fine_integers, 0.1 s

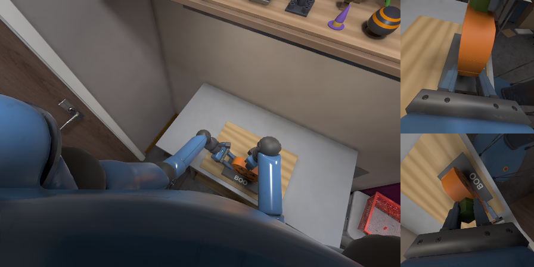R 379 -154 191, 0 0 -100, -73 68 0, 31. L 399 -78 86, -22 -79 -58, -96 27 0, 43. Base. Camera 91 17 969, 44 12 -89, 26 -96 0
37853,-15397,19060,-12535,28761,22,3080,39921,-7766,8608,13765,-18179,7152,4250,0,0,0

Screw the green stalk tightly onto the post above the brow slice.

37850,-15388,19045,-5614,30868,8,2495,39905,-7770,8603,13745,-18198,7143,3655,-2,-8,-3
